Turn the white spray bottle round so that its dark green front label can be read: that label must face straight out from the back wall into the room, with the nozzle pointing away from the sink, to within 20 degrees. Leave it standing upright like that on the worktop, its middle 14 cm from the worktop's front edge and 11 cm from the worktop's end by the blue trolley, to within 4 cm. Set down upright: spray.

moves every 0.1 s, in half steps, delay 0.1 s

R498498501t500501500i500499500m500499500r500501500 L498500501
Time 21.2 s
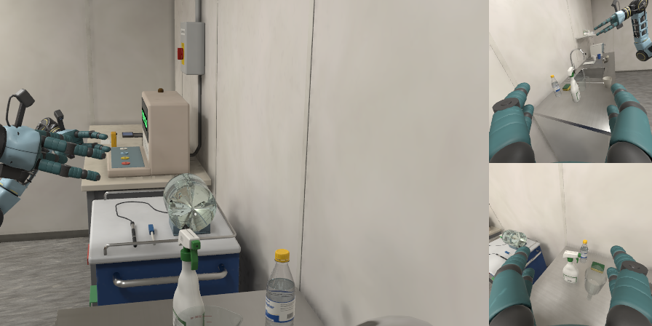C514 R429558486573530562564501423112t519434631i519566631m481566631r481434631e371612428 L394586614564507423424523439112t519566631i519434631m481434631r481566631e319635618

R501502504500504504500t500503501i500495502m500495502r500505502
R507508512502510512500t500509503i500486504m500486504r500514504
R514514527502516523500t500505502i500492503m500492503r500508503 L497498499
R523520539505524532500t500518504i500472504m500472504r500528504
R525524546505528537500t500499498i500503497m500503497r500497497
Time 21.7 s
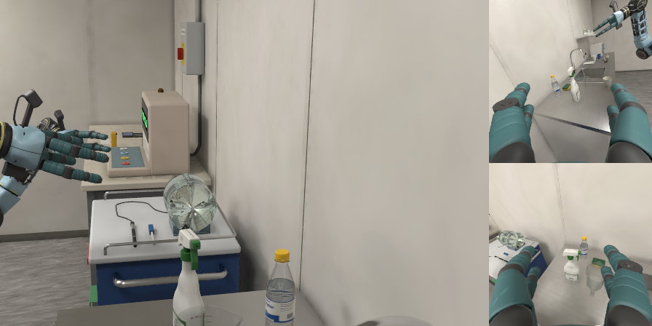C514 R430560488574535558559507420099t519441633i519556634m481556634r481444634e371608425 L394586614564507423424523439112t519566631i519434631m481434631r481566631e319635618

R526524548504530535500t500497497
R526524546505530530500t500493496i500512495m500512495r500488495e511372460
R527524543505532530500t500500498i500504497m500504497r500496497e530390483
R532528546508536533500t500504500i500498499m500498499r500502499e576444534
R537530555507540536500t500505500i500496500m500496500r500504500
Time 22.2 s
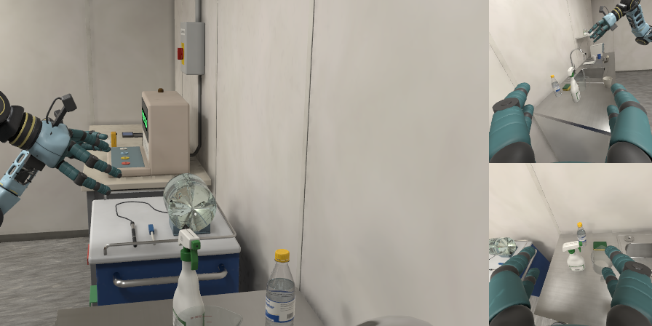C514 R437566498574552542536522410099t519442631i519557631m481557631r481443631e375585417 L394586614564507423424523439112t519566631i519434631m481434631r481566631e319635618

R545534571505546537500t500505500i500495500m500495500r500505500
R548538583503552537500t500504500i500495500m500495500r500505500e628490634
R548540589503558537500t500503500e607464633
R546542590502562535500t500512501i500481501m500481501r500519501e584444625
R546542585502566533500t500504500i500496500m500496500r500504500e566430614
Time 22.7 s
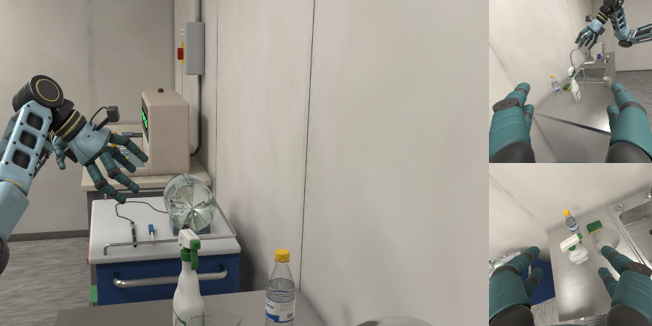C514 R448574512568571519494531405086t519449631i519551631m481551631r481449631e400582438 L394586614564507423424522439112t519566631i519434631m481434631r481566631e319635618

R546544579500568530500t500504500i500498500m500498500r500502500e550426614 Le504502505
R548544572499570526500t500511499i500484498m500484498r500516498e536426615
R548546566498570522500t500503499i500497499m500497499r500503499e525428614 Le500498500
R545546558496572518500t500504499i500497499m500497499r500503499e513432617
R542546551495572515500t500506499i500492499m500492499r500508499e503440618
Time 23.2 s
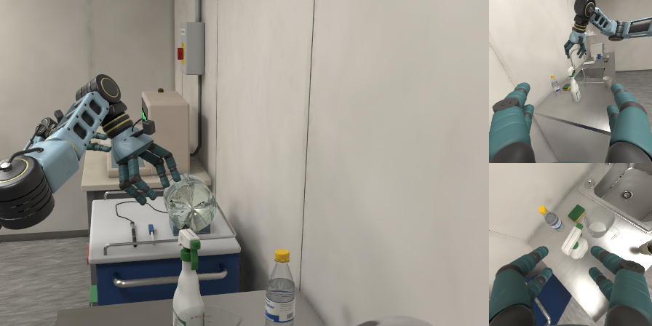C514 R458584527552584487443524421061t519460631i519537631m481537631r481463631e410567463 L394586614564507423424523439112t519566631i519434631m481434631r481566631e319636618

R535544538493568511500t500504500i500499500m500499500r500501500e494448617
R529540526492562507500e486460607
R523532515493550505500e483472592
R517524506494540502500e485488574
R510516503498526501500e489496551
